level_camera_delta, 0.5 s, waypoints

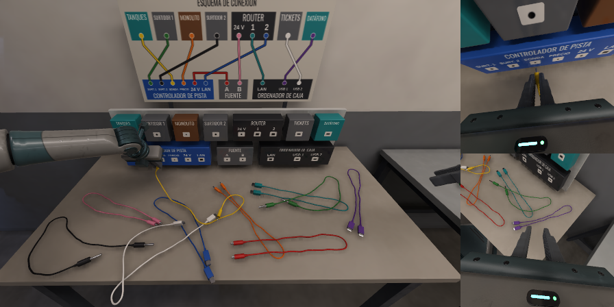R 549 346 368, -34 82 47, 81 0 58, 30. L -309 518 629, 0 83 56, 100 0 1, 11. Base. Head 0 36. Camera 589, 0 59 81, 100 0 0

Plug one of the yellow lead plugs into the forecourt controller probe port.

R500500500 L501500515500500500490 B500500500
